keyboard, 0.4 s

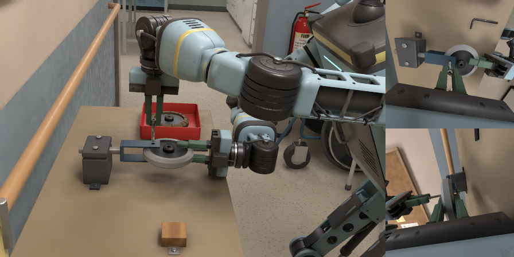R 0 509 943, -100 -3 -1, -3 100 0, 24. L -69 421 929, -1 100 -1, 100 1 -2, 12. Base. Camera 580, 2 43 90, 100 -6 0

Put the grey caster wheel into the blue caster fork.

R> f1 e1 x23 L> x12
